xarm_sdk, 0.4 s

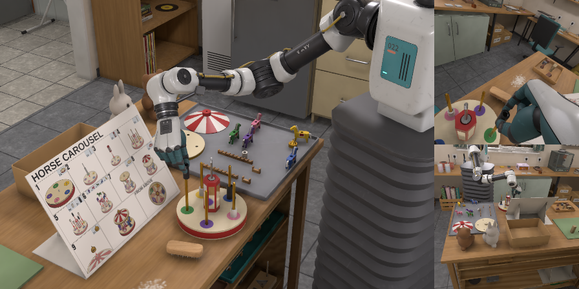R 452 -347 983, -20 24 -95, 73 69 2, 5, tips 16 33 124, 15 61 126, 6 45 63, -10 43 56, -22 42 51. Base. Camera 1169 704 1860, -52 -66 -54, -79 62 0
arm.set_servo_cartesian([452.4, -347.3, 983.2, 179.0, -18.2, 133.7])
arm.set_gripper_position(47)
arm.move_thumb(16.3, 32.9, 123.8)
arm.move_index(15.4, 61.1, 125.7)
arm.move_middle(6.5, 45.2, 62.9)
arm.move_ring(-10.0, 43.2, 55.7)
arm.move_little(-21.8, 41.7, 51.1)
base.move(0.0, 0.0, 0.0)

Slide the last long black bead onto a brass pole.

arm.set_servo_cartesian([452.7, -347.6, 927.5, 179.0, -18.2, 133.7])
arm.set_gripper_position(0)
arm.move_thumb(17.2, 41.0, 121.4)
arm.move_index(16.9, 51.9, 122.6)
arm.move_middle(6.4, 45.2, 62.8)
arm.move_ring(-10.1, 43.4, 55.5)
arm.move_little(-21.2, 41.0, 51.2)
